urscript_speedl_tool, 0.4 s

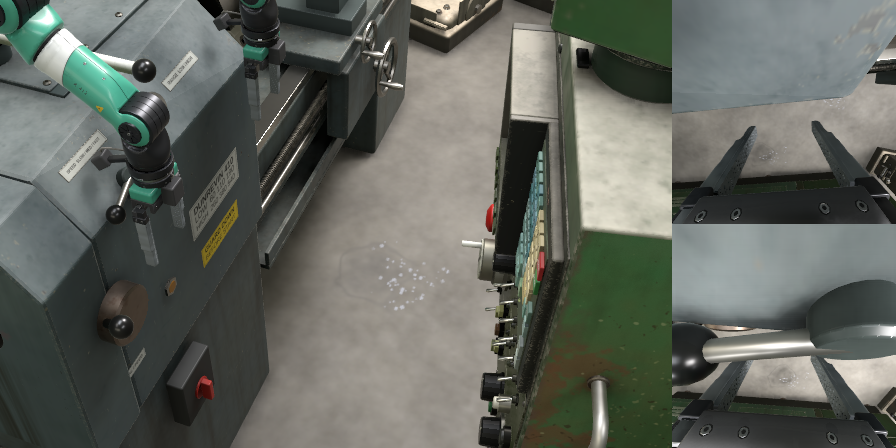R -273 989 962, 0 100 0, 35 0 94, 80. L -134 990 1336, 0 100 0, 35 0 94, 80. Base. Camera 1988, 0 70 71, 100 0 0

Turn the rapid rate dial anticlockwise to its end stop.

speedl(in_tool([-0.041, -0.017, -0.012, 0.01, -0.13, -0.02]), a=5) # right
rq_move(0) # right
speedl(in_tool([-0.051, -0.043, -0.029, 0.00, -0.12, 0.10]), a=5) # left
rq_move(0) # left
set_base([0.000, 0.000, 0.000])
